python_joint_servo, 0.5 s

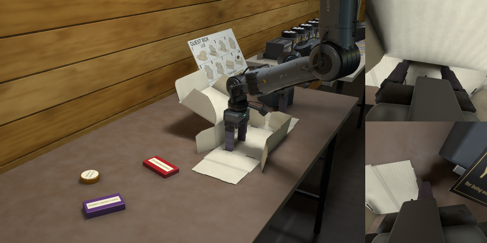R joints -20 17 -9 90 -29 -64 42, 258 -261 19, 0 0 -100, -2 -100 0, 0. L joints -13 2 -23 82 10 -70 12, 296 120 15, 0 0 -100, -3 -100 0, 83. Torso joints 652. Base. Camera -185 1243 611, 49 -78 -39, -85 -53 1
right.servo_j([-0.355, 0.296, -0.156, 1.573, -0.506, -1.112, 0.741])
right.gripper.move(0.000)
left.servo_j([-0.222, 0.032, -0.407, 1.435, 0.166, -1.215, 0.216])
left.gripper.move(0.083)
torso.move(0.652)
base.move(0.000, 0.000, 0.000)

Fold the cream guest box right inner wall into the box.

right.servo_j([-0.330, 0.292, -0.206, 1.543, -0.459, -1.107, 0.737])
left.servo_j([-0.221, 0.030, -0.402, 1.409, 0.158, -1.193, 0.213])
left.gripper.move(0.084)
torso.move(0.651)
